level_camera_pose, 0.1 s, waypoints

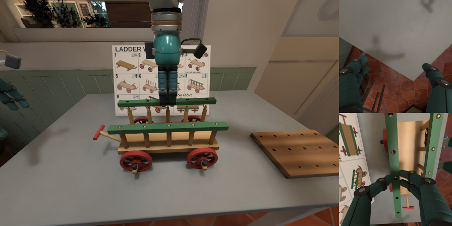R -5 149 276, 0 100 -1, 4 -1 -100, 13, tips 0 -15 145, 12 15 146, -12 15 146. L -396 169 223, 0 100 1, 58 0 -82, 118, tips 0 69 145, 12 -67 147, -12 -67 147. Base. Head -3 36. Camera 1050, 0 58 81, 100 0 0
R499537319500600499504499400013t500500500i500500500m500500500 L401542306500600501558500418118t500500500i500500500m500500500 B500500500 E500500

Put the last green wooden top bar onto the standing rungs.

R499538318500600500505500400000t500511496i500490496m500490496
